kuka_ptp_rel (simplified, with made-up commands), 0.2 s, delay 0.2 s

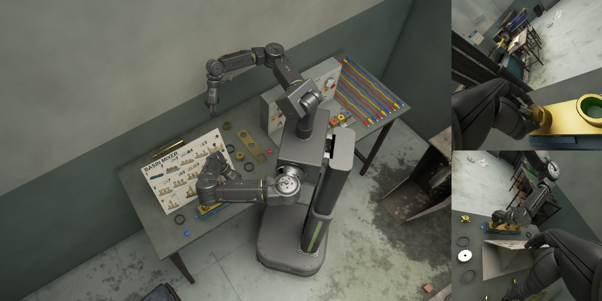R joints 91 59 -83 99 121 -75 -53, 483 -201 341, 0 0 -100, -2 100 0, 70, tips 12 -2 105, 20 80 105, 5 80 105, -8 34 56, -18 33 49. L joints 84 15 -123 93 116 -75 -128, 338 68 77, -2 0 -100, 96 -28 -1, 17, tips 14 -21 104, 21 -54 105, 2 -48 104, -8 -36 47, -18 -35 43. Torso joints 860. Base. Camera 57 791 1692, 20 -49 -85, -96 -26 -8

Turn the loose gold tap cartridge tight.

R: PTP_REL {A1 -0.03, A2 -0.04, A3 0.00, A4 -0.15, A5 0.03, A6 -0.04, A7 -0.10}
R: GRIP(70.3)
L: PTP_REL {A1 -0.02, A2 -0.07, A3 0.00, A4 -0.14, A5 0.05, A6 -0.05, A7 -0.06}
L: GRIP(20.4)
L: SET_thumb({thumb_x -0.1, thumb_y 4.2, thumb_z 0.0})
L: SET_index({index_x 0.0, index_y -4.3, index_z 0.1})
L: SET_middle({middle_x -0.4, middle_y -3.3, middle_z 0.4})
